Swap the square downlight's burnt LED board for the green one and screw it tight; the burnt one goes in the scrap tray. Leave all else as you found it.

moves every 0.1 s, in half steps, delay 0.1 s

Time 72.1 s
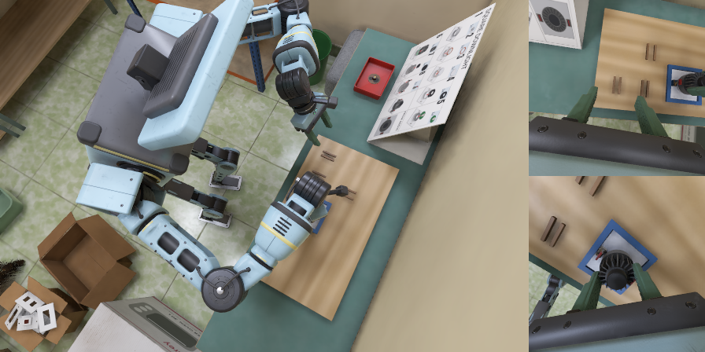C571 R510741304500600500531500405050e458692246 L521723355541587473444500417060e501695445

R500500500500596500500e503496503
R500500500500604500500
R500500500502604500500
R500500500502606500500
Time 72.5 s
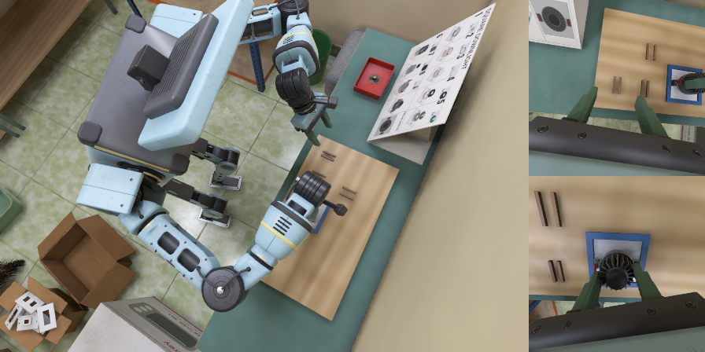C571 R510741304500600499460499408050e458692246 L521723355541587473444500417060e502695445

R500500500502606500500
R500500500500606500500
R500502500500606500500e500496500
R500502500500606498500
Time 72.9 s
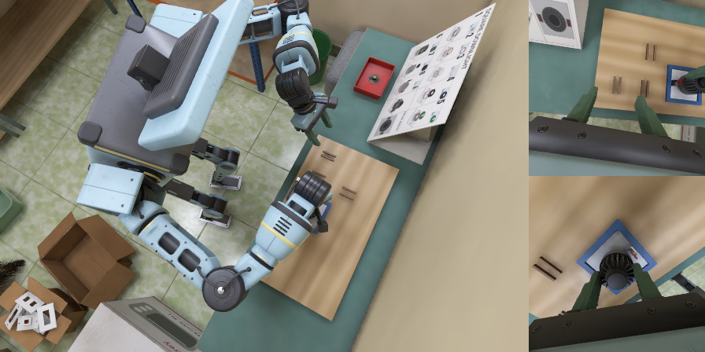C571 R510741304500600499406500466050e458692246 L521723355541587473444500417060e502695445

R500502500502606499500
R500502500502606499500
R500502500500606498500
R500502500500606498500
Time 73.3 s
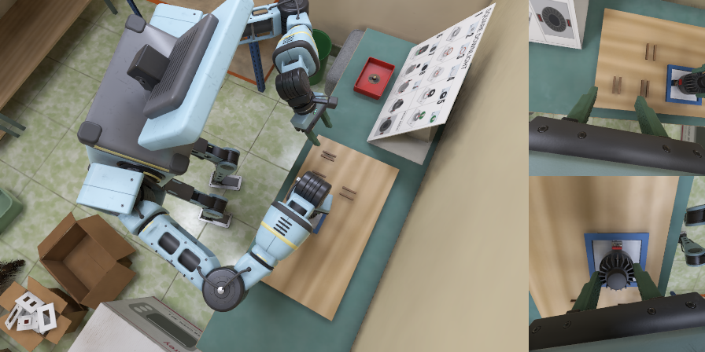C571 R510741304500600499410500545050e458693246 L521723355541587473444500417060e502695445

R500502500500606498500
R500502500500606498500e500498500
R500502500500606498500
R500502500502606499500
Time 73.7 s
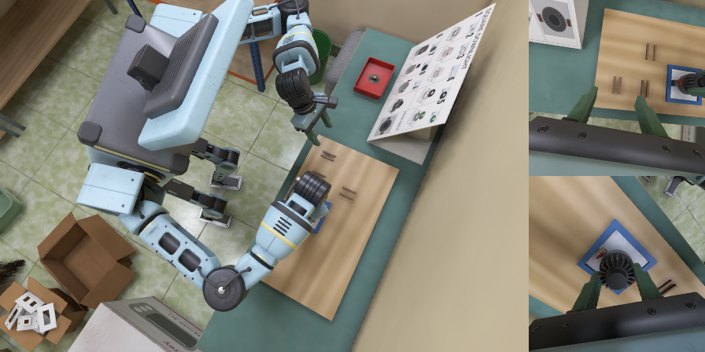C571 R510741304500600499471501596050e458693246 L521723355541587473444500417060e501695445

R500502500502606500500
R500502500500606500500
R500502500500606500500
R500502500500606498500
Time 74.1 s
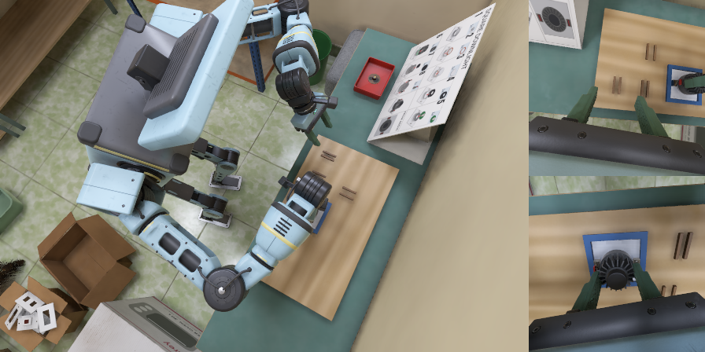C571 R510741304500600500549501587050e458695247 L521723355541587473444500417060e501695445

R500502500500606500500e500498500
R500502500500606500500
R500502500500602500500
R500502500500584500500
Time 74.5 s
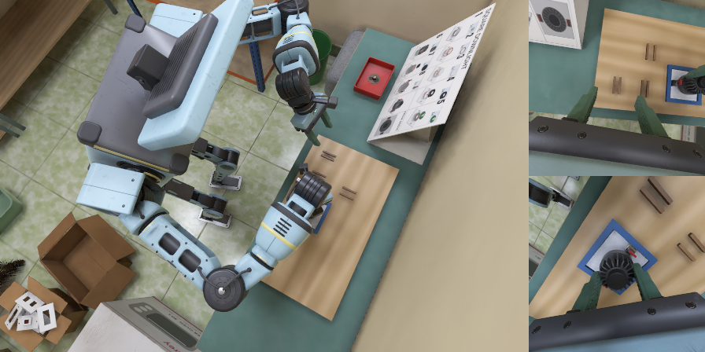C571 R510741304500600500597500525050e458695246 L521723355541587473444500417060e501695445

R500502500498564500514
R500502500498536500510
hold
hold
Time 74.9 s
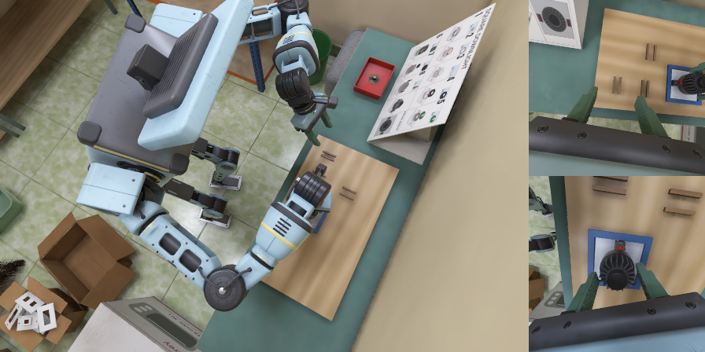C571 R510742304500600499599500486060e458695247 L521723355541587473444500417060e501695445

R500500500500496500500
R500500500500476500500
R500500500500450500500
R500498500500422500500
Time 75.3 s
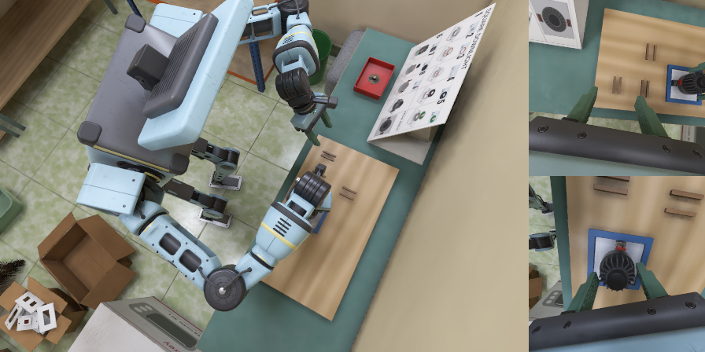C571 R510742304500600499600500499060e458695247 L521723355541587473444500417060e501695445

R500498500500402500500
R500500500500396500500e502490500
R500500500500396500500
R500500500500394500500
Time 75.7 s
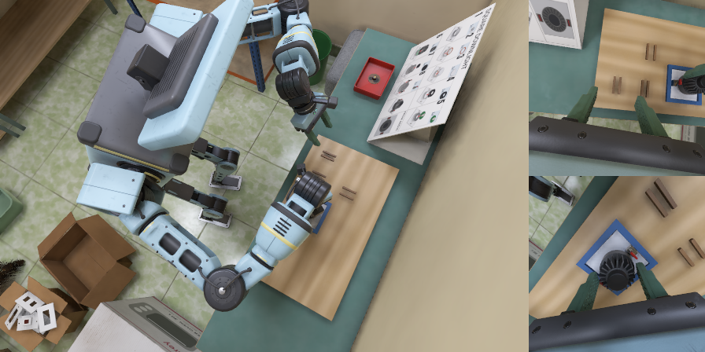C571 R510742304500600499575500566060e458694246 L521723355541587473444500417060e502695445

R500500500500394500500
R500500500500394500500
R500500500500394500500
R500500500500394500500
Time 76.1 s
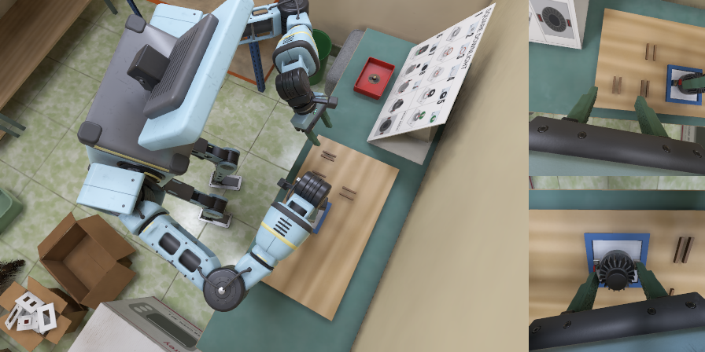C571 R510742304500600500504500600060e458694246 L521723355541587473444500417060e502695445

R500500500500394500500e499488498
R500500500500394498500
R502498500500394498500
R500500500498394500500
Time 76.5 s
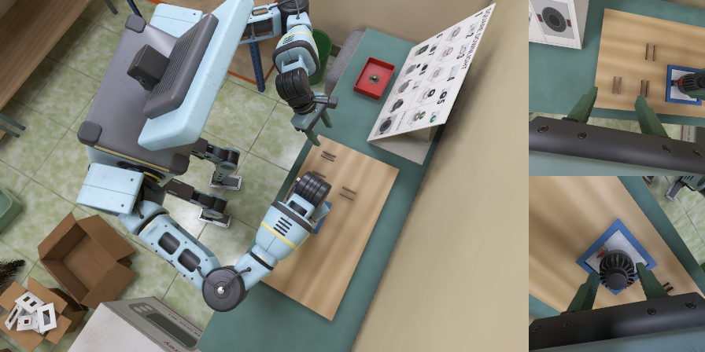C571 R510741304500600500438500578060e458692246 L521723355541587473444500417060e502695445

R500500500498394500500
R500500500500394500500
R500500500500396500500
R500500500500396500500
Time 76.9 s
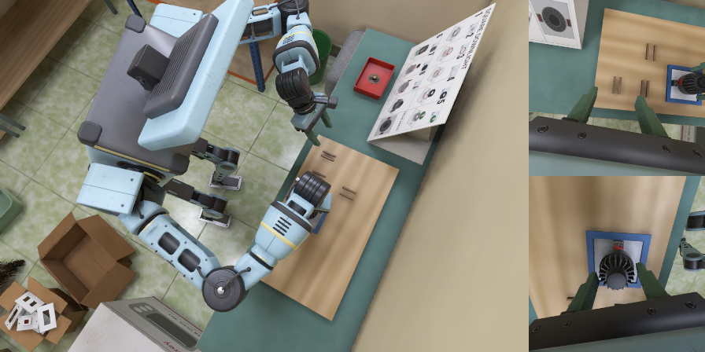C571 R510741304501600500400501499060e458693246 L521723355541587473444500417060e502695445

R500500500498394500500
R500500500498394500500e500492500
R500500500500394502500
R500500500500394502500
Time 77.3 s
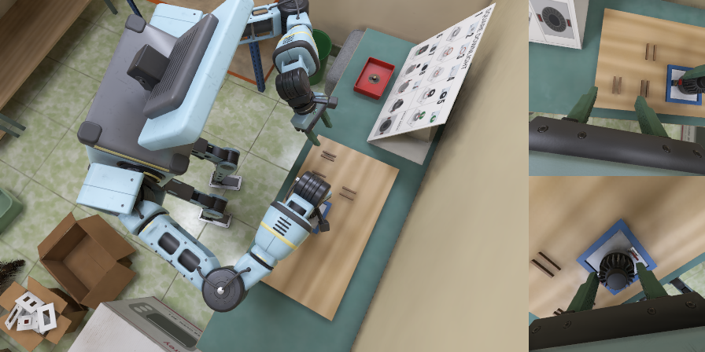C571 R510741304501600499425500434060e458692246 L521723355541587473444500417060e501695445

R500500500500394500500
R500498500500394500500
R500500500500398500500
R500500500500414500500
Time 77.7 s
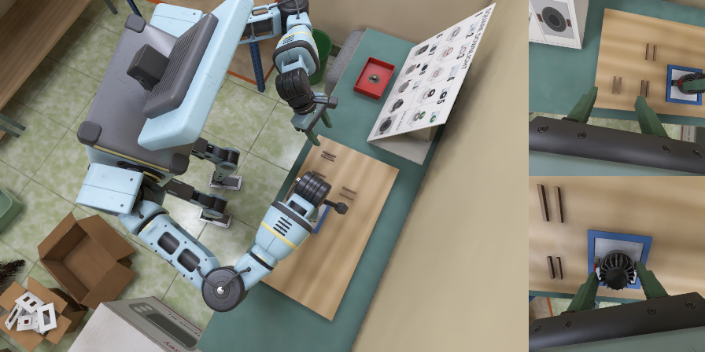C571 R510741304500600500505500400060e458692246 L521723355541587473444500417060e501695445

R500500500498436500500e499492498
R500500500498466500500
R500500500500490500500
R500500500
